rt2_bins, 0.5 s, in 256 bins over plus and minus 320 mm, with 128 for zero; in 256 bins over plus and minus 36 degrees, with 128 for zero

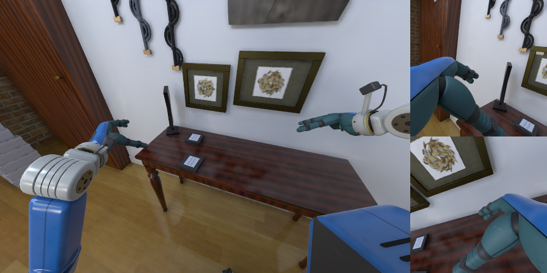R 433 -462 302, 59 62 -52, 56 -78 -28, 96, tips 15 -12 123, 21 106 124, 4 106 125. L 556 96 298, 60 -62 -51, -80 -50 -34, 96, tips 15 12 123, 21 -106 124, 4 -106 125. Base. Head -16 35. Camera 133 -29 550, 79 -22 -58, -27 -96 0

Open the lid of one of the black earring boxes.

0 128 129 128 128 128 128 0 128 128 128 128 128 128 128 128 128 128 129 128 128 128 128 0 128 128 128 128 128 128 128 128 128 158 147 84 128 128
